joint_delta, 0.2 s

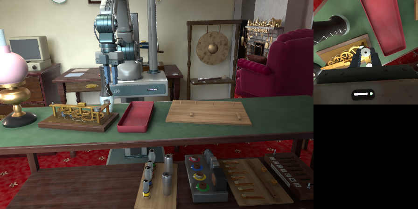R joints 5 14 -1 120 1 46 24, 465 -44 169, 0 0 -100, 51 86 0, 24. Torso joints 496. Base. Camera 1424 98 398, -94 4 -33, 5 100 -3

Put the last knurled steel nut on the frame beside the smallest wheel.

R562517481483501499394476
